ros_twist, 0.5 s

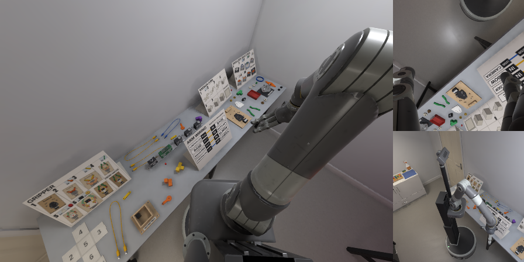R 472 -274 408, 0 0 -100, 0 100 0, 152, tips 0 -93 176, 30 124 158, 0 90 178, -30 124 158. Base. Camera 11 158 1044, 56 2 -83, 4 -100 0

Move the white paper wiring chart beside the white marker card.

twist: {linear: {x: 0.000, y: 0.000, z: 0.000}, angular: {x: 0.00, y: 0.00, z: 0.00}}
gripper: {position: 0.152}
thumb: {thumb_x: 0.000, thumb_y: 0.000, thumb_z: 0.000}
index: {index_x: 0.000, index_y: 0.000, index_z: 0.000}
middle: {middle_x: 0.000, middle_y: 0.000, middle_z: 0.000}
ring: {ring_x: 0.000, ring_y: 0.000, ring_z: 0.000}
cmd_vel: {linear: {x: 0.155, y: 0.019}, angular: {z: 0.509}}
